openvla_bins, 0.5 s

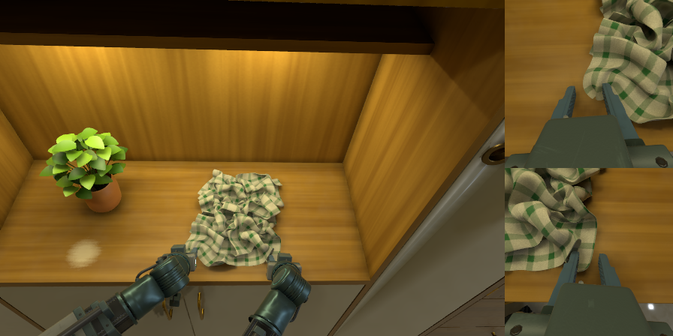R 72 255 996, -4 1 100, 100 8 4, 28. L -185 234 999, -4 1 100, 100 -5 4, 38. Camera 1803, 4 -63 -77

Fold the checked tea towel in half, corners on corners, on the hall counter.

128 128 127 129 128 137 0 128 128 127 129 128 120 1
